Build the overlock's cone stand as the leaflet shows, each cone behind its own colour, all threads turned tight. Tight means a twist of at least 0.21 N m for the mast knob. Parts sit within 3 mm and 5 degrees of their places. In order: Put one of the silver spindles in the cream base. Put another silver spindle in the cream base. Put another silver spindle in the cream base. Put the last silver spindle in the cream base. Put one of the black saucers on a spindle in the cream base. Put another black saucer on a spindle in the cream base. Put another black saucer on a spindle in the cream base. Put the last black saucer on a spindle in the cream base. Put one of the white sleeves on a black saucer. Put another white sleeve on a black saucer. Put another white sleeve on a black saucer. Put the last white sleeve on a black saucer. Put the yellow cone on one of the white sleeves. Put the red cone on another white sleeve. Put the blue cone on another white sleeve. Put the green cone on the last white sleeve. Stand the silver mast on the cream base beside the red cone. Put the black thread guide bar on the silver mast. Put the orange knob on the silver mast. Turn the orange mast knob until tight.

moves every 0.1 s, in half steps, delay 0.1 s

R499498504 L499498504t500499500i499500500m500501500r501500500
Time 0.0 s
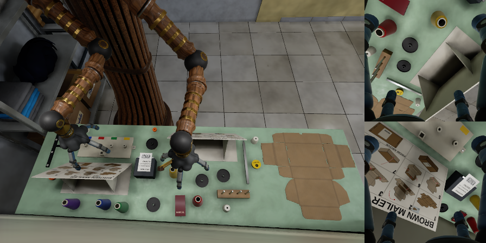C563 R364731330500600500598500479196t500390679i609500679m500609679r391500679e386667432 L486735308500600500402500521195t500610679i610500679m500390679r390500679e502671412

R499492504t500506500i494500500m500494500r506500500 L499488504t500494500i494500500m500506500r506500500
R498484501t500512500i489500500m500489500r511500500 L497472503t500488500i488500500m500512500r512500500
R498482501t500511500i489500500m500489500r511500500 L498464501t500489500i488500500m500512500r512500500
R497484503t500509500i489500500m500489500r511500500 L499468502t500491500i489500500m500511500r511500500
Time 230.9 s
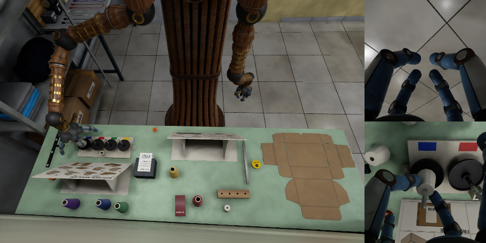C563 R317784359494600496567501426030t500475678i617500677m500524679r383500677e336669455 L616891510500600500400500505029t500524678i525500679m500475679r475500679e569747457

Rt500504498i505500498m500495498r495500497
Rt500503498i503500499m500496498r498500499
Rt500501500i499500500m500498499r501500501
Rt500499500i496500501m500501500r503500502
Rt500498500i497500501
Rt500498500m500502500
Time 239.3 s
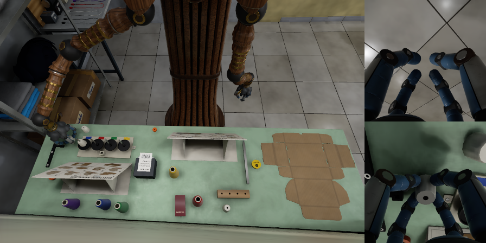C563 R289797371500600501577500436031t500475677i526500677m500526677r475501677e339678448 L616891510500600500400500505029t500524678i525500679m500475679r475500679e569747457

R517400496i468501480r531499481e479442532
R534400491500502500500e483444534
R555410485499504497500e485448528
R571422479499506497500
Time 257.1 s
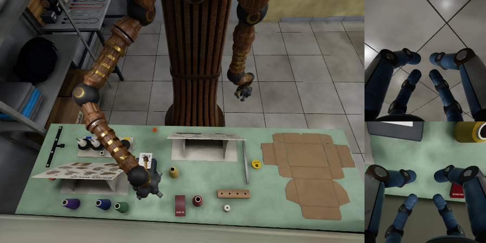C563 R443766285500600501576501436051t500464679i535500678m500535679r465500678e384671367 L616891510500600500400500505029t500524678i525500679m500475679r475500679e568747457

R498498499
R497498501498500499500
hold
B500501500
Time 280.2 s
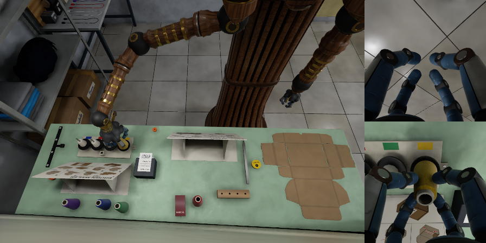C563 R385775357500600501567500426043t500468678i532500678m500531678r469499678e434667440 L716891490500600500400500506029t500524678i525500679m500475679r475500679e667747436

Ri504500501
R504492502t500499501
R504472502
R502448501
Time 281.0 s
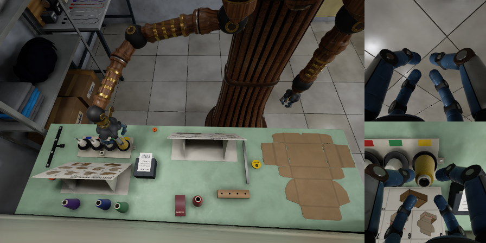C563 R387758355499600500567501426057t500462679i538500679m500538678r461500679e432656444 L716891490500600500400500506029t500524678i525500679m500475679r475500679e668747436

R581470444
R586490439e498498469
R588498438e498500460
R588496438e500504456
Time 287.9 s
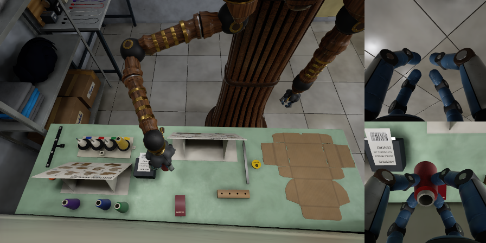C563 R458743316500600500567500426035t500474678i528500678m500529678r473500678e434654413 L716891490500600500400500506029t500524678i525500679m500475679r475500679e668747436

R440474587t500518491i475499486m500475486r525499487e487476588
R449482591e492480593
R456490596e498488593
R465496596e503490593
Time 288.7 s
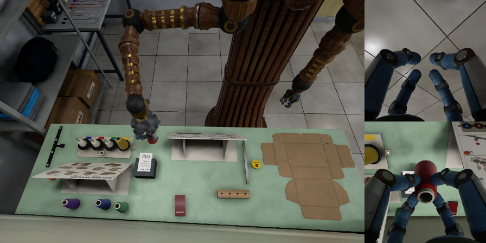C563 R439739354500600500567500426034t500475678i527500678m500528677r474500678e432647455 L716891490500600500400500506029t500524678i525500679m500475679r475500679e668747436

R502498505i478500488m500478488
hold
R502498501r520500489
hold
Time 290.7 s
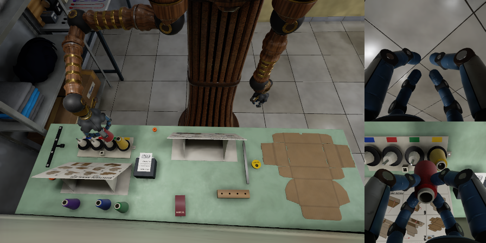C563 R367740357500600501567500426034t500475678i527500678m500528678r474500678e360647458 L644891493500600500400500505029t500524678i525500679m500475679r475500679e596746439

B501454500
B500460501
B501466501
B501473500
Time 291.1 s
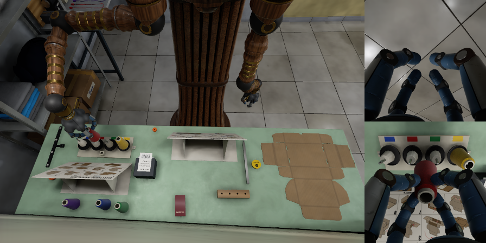C563 R351740357500600501567500426034t500475678i527500678m500528678r474500678e346647458 L627891494500600500400500505029t500524678i525500679m500475679r475500679e582746439

B500481500
B500489500
hold
hold
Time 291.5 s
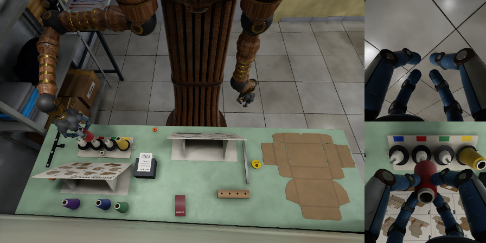C563 R343740357500600501567500426034t500475678i527500678m500528678r474500678e337647458 L620891494500600500400500505029t500524678i525500679m500475679r475500679e573746440

hold
hold
hold
R493504506
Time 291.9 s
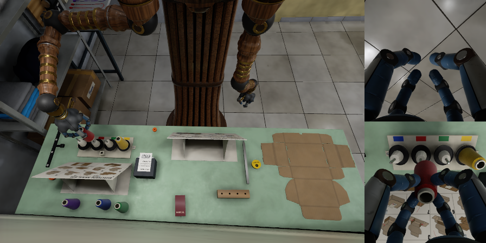C563 R344739357500600501567501426034t500475678i527500678m500528678r474500678e337647458 L620891494500600500400500505029t500524678i525500679m500475679r475500679e573746440

R490506509
R491504509
R494502508
R496500505
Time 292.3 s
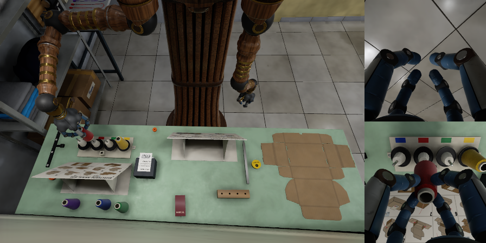C563 R341741359500600501567500426034t500475678i527500678m500528678r474500678e337648460 L620891494500600500400500505029t500524678i525500679m500475679r475500679e572746440

R499500502
Ri478502489m501478489r520501490
hold
R502500501
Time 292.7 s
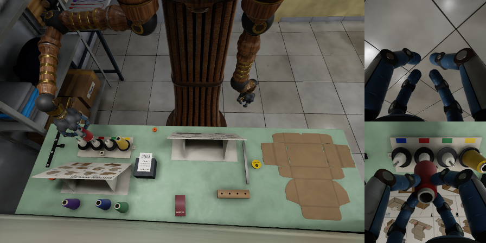C563 R341742359500600501567500426034t500475678i527500678m500528678r474500678e337648460 L620891494500600500400500505029t500524678i525500679m500475679r475500679e572746440

R500518500
R498542499t500514493i479502489m501479489r519501490
R495566496503500499500
R495582496504500500500e503544473
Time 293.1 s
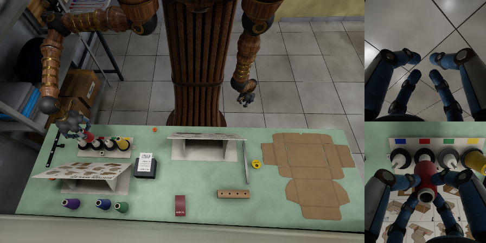C563 R340751358501600502567501426034t500475678i527500678m500528678r473500678e338654458 L620891494500600500400500505029t500524678i525500679m500475679r475500679e572746440

R497588497t500513493i480501489e504542476
R502582501
R504562502
R504544502
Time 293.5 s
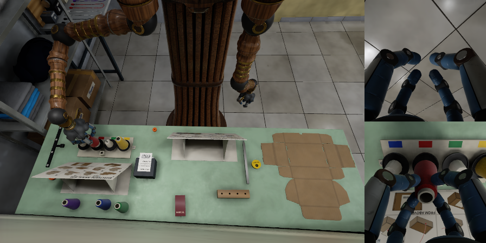C563 R339768358501600503568502426034t500475678i527500678m500528678r473500678e338661454 L620891494500600500400500505029t500524678i525500679m500475679r475500679e572747440

R502532501
R502526501
R502514501
Rt500514493i479502489m501478489r520501490
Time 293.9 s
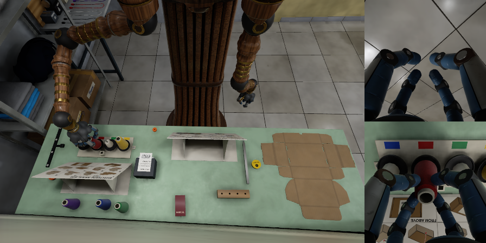C563 R339774358500600503568502426034t500475678i527500678m500528678r474500678e340666453 L620891494500600500400500505029t500524678i525500679m500475679r475500679e572746440

Rt500515492i477502488m500476488r521501489
Ri476502487m500476487r522501488
Rt500516492
R504512502
R503516503
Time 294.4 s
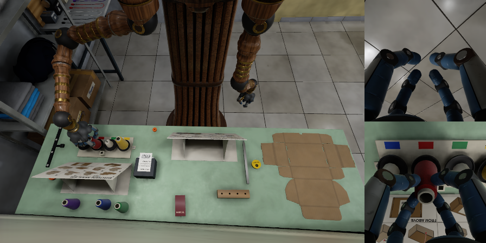C563 R339774358500600503568502426034t500475678i527500678m500528677r474500678e340666453 L620891494500600500400500505029t500524678i525500679m500475679r475500679e572747440

Rt500516491i476500487m500477488r523500487
R504516502
Rt500517491i475500487m500476488r524500487
Ri474501486m499475487
Rt500519489i472501484m499473485r527500484
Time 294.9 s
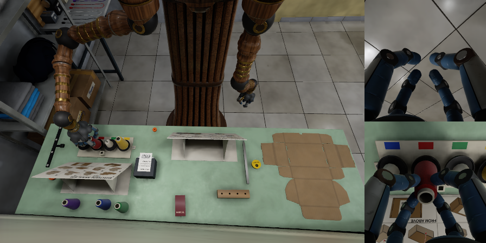C563 R339774358500600502568502426033t500475678i527499677m500528677r474500677e340667453 L620891494500600500400500505029t500524678i525500679m500475679r475500679e572747440

R504518502r527500485
R505518502t500519490
Rt500520489r527500484
Ri470501483m500471484r529500483
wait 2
R505518504
hold
R505518504
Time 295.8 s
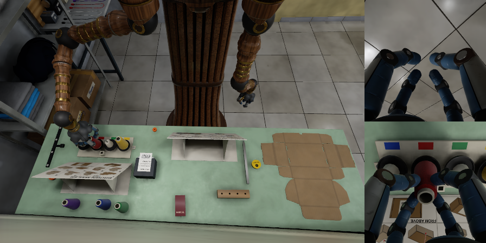C563 R339774358500600502567502426033t500475678i527499677m500527677r474500677e340667454 L620891494500600500400500505029t500524678i525500679m500475679r475500679e572747440

hold
hold
R505518504
R506518507
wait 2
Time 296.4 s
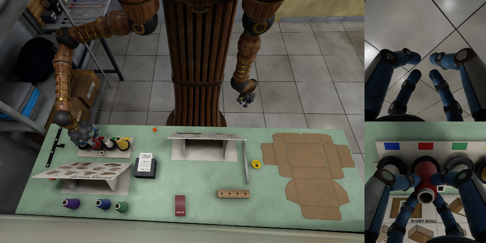C563 R340774359500600502567502426033t500475678i527500677m500528677r474500677e340667454 L620891494500600500400500505029t500524678i525500679m500475679r475500679e572747440

hold
R505500504
R505478504e496484500
R504446502e490462502
R504418502i471500483m500472484r528500484
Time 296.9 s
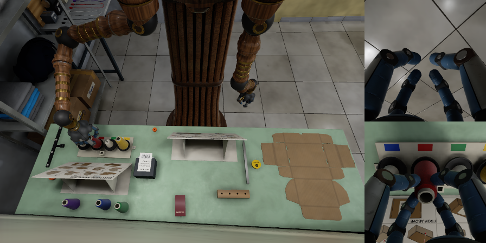C563 R340771359500600502567502426034t500475678i527500678m500528677r474500677e339663455 L620891494500600500400500505029t500524678i525500679m500475679r475500679e572747440

R504408502
R502408501
R499416502498500499500
R498428504t500519490i472501484r527500485e496458518
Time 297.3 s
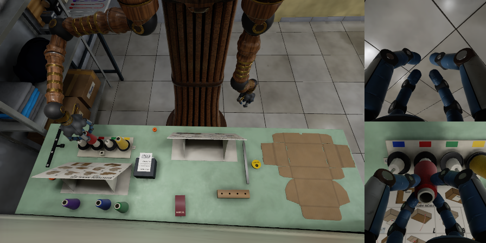C563 R340754359500600502568502426034t500475678i527500678m500528677r474500677e338655457 L620891494500600500400500505029t500524678i525500679m500475679r475500679e572747440

R500446504498500499500
R501464503
R502482501498500499500m499473485
hold
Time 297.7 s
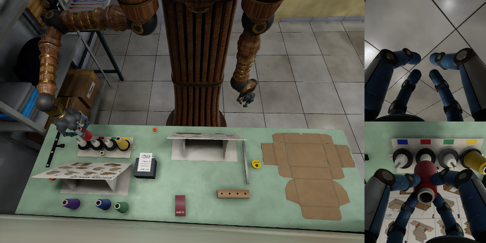C563 R340742360500600501567501426034t500475678i527500678m500528677r474500677e337648460 L620891494500600500400500505029t500524678i525500679m500475679r475500679e572746440

Rt500518490i473500485m500474486r526500485
hold
hold
Ri474501485
R502510501
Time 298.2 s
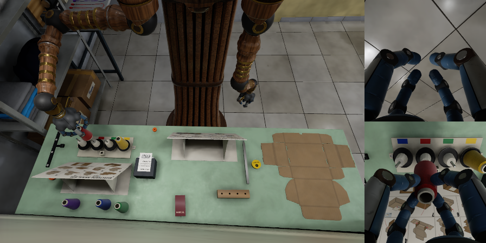C563 R340741360500600500567500426034t500475678i527500678m500528677r474500677e337648461 L620891494500600500400500505029t500524678i525500679m500475679r475500679e572746440

R502530501
R503554499
R501574498e504540486
R503584499e505544483
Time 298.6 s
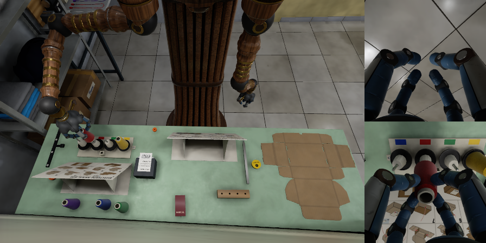C563 R339753359501600500567500426034t500475678i527500678m500528677r474500677e338655459 L620891494500600500400500505029t500524678i525500679m500475679r475500679e572747440

R503582499e507546488
R503570499
R502552501
R503536503
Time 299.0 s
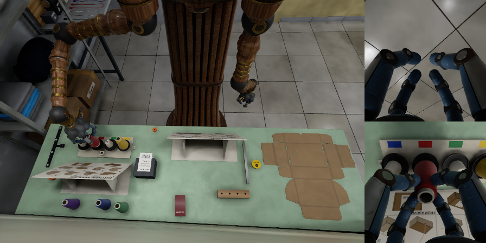C563 R339769359501600500568500426034t500475678i527500678m500528677r474500677e340664457 L620891494500600500400500505029t500524678i525500679m500475679r475500679e572747440

R504528502
R502518501
hold
R502500501
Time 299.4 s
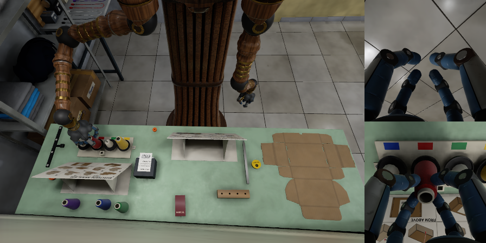C563 R340774359500600500567500426034t500475678i527500678m500528677r474500678e340667456 L620891494500600500400500505029t500524678i525500679m500475679r475500679e572747440

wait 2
Rt500509496i486500494m500486494r513500494
Rt500501500i499500500m500499500r501500500
Rt500499500i501500500m500501500r499500500
Rt500499500i501500500m500501500r499500500
Rt500498499i502500499m500502499r499500499
Rt500498499i502500499m500502499r498500499
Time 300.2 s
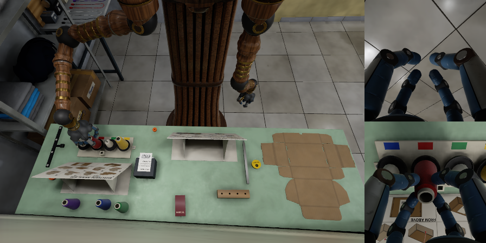C563 R340774359500600500567500426038t500472679i529500678m500530678r471500678e340667456 L620891494500600500400500505029t500524678i525500679m500475679r475500679e572747440

Rt500489500i510500500m500510500r490500500
Ri510500501m500510501r488500501
Ri507500501m500507501r492500501
Rm500502501r497500501
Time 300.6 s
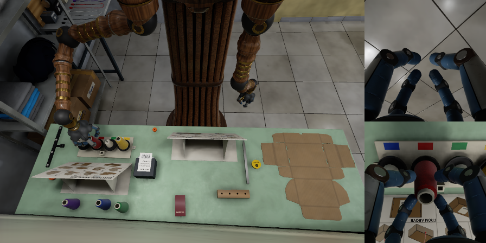C563 R340774359500600500567500426058t500462678i538500678m500539678r461500678e340667456 L620891494500600500400500505029t500524678i525500679m500475679r475500679e572747440

R502486501
R502464501
R503440497500504500500
R508420486500508500500e488456497
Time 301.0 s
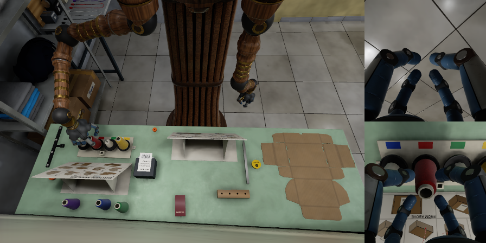C563 R340769359500600500567500426058t500461678i538500678m500539679r461500679e340665457 L620891494500600500400500505029t500524678i525500679m500475679r475500679e572747440

R514418469500516500500
R521430448500526500500
R526446437503534499500
R527458433503536499500
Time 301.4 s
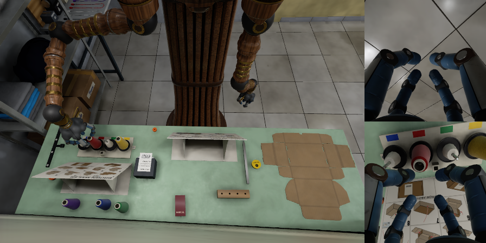C563 R344751349500600500551500414058t500461678i538500678m500539679r461500679e337657449 L620891494500600500400500505029t500524678i525500679m500475679r475500679e572746440

R526464433500534500500e495498437
R527466435500534500500e496494439
R528466436500534500500e499496438
R527466435499534502500e502498437
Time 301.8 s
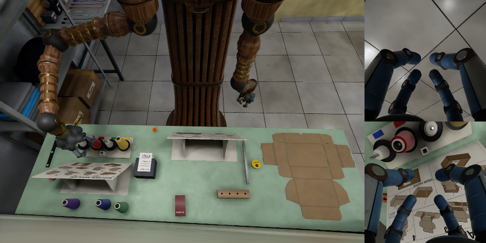C563 R349744334500600501526501404058t500461678i538500678m500539679r461500679e336657435 L620891494500600500400500505029t500524678i525500679m500475679r475500679e572746440

R527464435499534502500e503494440
R527466435498534499500e505494434
R526466437498534499500e507492435
R526466437499534502500
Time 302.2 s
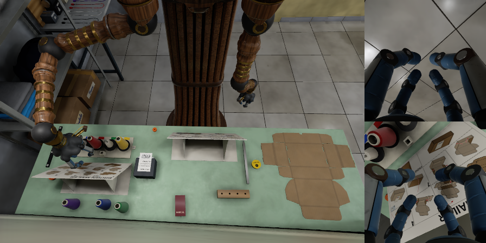C563 R355737319500600501500501400058t500461678i538500678m500539679r461500679e337655420 L620891494500600500400500505029t500524678i525500679m500475679r475500679e572747440

R528470436499534502500
R528474436500534500500
R527480435498534499500
R526488437497534501500e519498438
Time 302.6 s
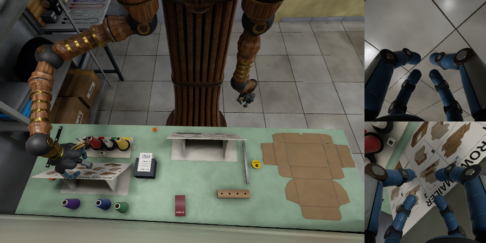C563 R360732306501600501476501403058t500461678i538500678m500539679r461500679e340655409 L620891494500600500400500505029t500524678i525500679m500475679r475500679e572746440

R526494437499534502500e522496435
R527494435499536502500e526498433
R528500436497536501500e528506438
R528506438497534501500e530510441
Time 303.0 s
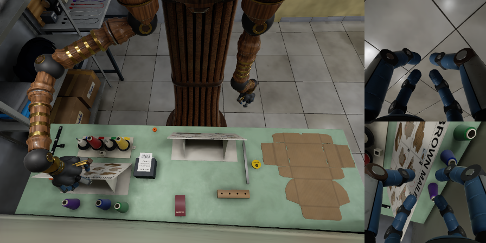C563 R365731291500600501450501413058t500461678i538500678m500539679r461500679e345654394 L620891494500600500400500505029t500524678i525500679m500475679r475500679e572746440

R525514439497532501500e534512438
R523524443499530502500e537516442
R521526452500526500500e534518454
R516520468497518501500e523510468
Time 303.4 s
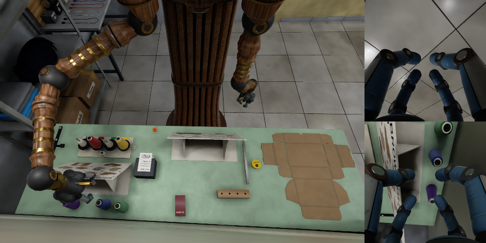C563 R371736276501600501429502430058t500461678i538500678m500539679r461500679e354658378 L620891494500600500400500505029t500524678i525500679m500475679r475500679e573746440

R509512484497510501500
hold
R504498502
hold
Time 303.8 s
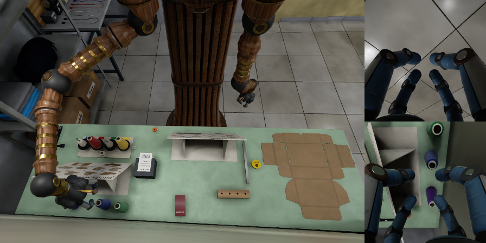C563 R372738274501600500426501433058t500461678i538500678m500539679r461500679e356658376 L620891494500600500400500505029t500524678i525500679m500475679r475500679e573746440

hold
R502498501
R501502503
R501518503
R501538503
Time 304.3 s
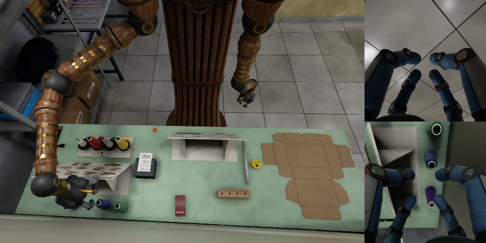C563 R372739273501600500426501433058t500461678i538500678m500539679r461500679e356659376 L620891494500600500400500505029t500524678i525500679m500475679r475500679e573746440

R500560500
R499576497e517536490
R499586493e524538486
R496586489e529538480
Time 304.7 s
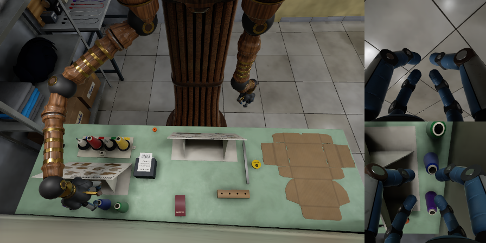C563 R371754273501600501426501433058t500461678i538500678m500539679r461500679e360667374 L620891494500600500400500505029t500524678i525500679m500475679r475500679e572747440

R496580489
R495568491
R497556492
R496546494
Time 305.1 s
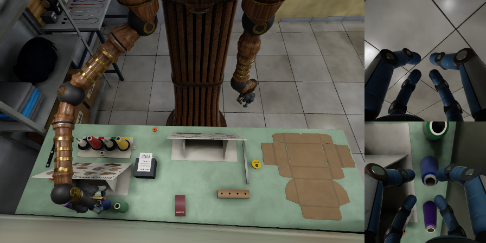C563 R370770270501600501426501433058t500461678i538500678m500539679r461500679e365673371 L620891494500600500400500505029t500524678i525500679m500475679r475500679e572747440

R498542495
R498540495
R500534496e521510483
R500526496
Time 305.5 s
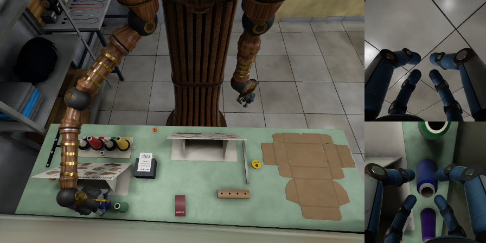C563 R369782268501600501426501433058t500461678i538500678m500539679r461500679e372679367 L620891494500600500400500505029t500524678i525500679m500475679r475500679e572747440

R499512497
R502502501
hold
hold
